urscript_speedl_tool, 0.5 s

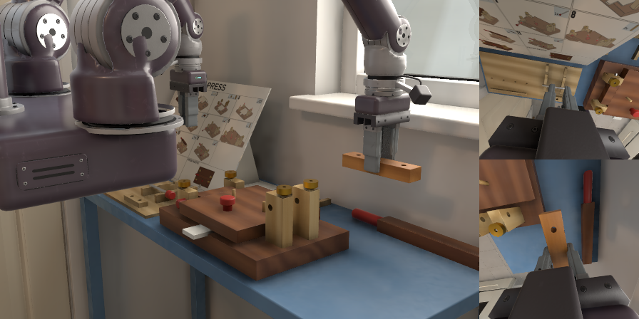R 249 238 933, 0 100 0, 80 0 60, 31. L -126 220 1294, -1 100 0, 59 1 -81, 18. Base. Camera 409, 0 24 97, 100 1 0

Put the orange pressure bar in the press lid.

speedl(in_tool([0.233, -0.161, -0.002, 0.00, -0.01, 0.02]), a=5) # right
rq_move(197) # right
speedl(in_tool([0.000, -0.001, 0.000, 0.00, 0.00, 0.00]), a=5) # left
rq_move(207) # left
set_base([0.000, 0.000, 0.000])
